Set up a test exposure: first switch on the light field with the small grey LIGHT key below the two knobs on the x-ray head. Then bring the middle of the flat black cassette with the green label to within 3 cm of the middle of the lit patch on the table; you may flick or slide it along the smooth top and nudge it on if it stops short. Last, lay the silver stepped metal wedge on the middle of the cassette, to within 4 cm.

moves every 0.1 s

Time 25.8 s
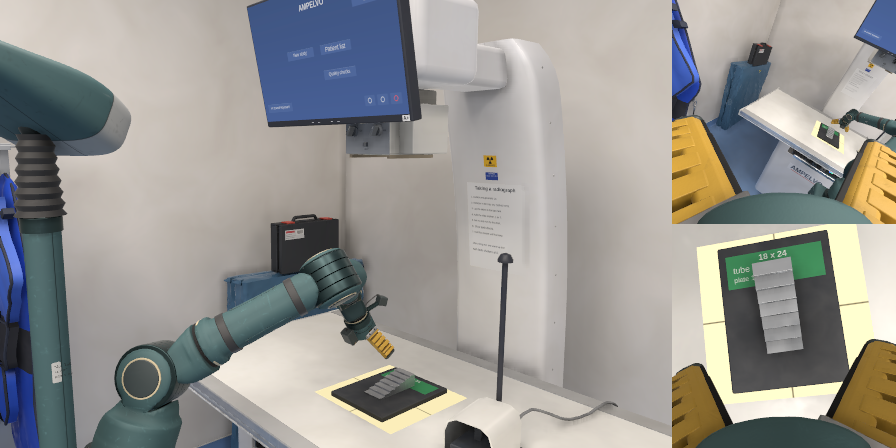C508 R521635598538586533565500424087e494564503 L268527475549507587585476453087e319527394

hold
hold
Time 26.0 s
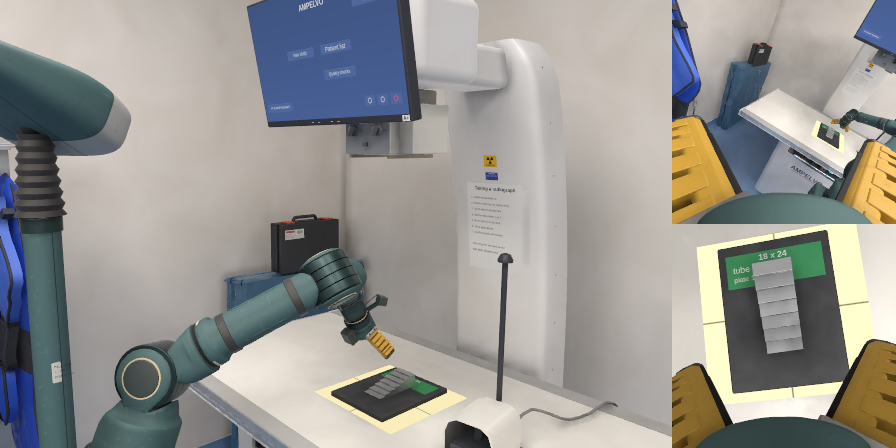C508 R521635598538586533565500424087e494564503 L268527475549507587585476453087e319527394

done
